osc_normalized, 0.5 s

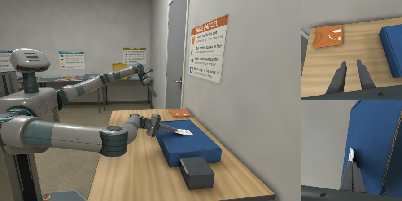R 826 5 862, 95 6 -30, -30 -2 -95, 0. L 765 411 990, 54 3 -84, 5 -100 0, 30. Base. Camera 557 -907 1302, 12 96 -26, 99 -13 1

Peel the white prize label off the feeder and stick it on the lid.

[-0.001, -0.004, -0.017, -0.004, -0.002, -0.001, 1.00, 0.000, 0.000, 0.000, 0.000, 0.000, 0.000, 0.52, 0.000, 0.000, 0.000]
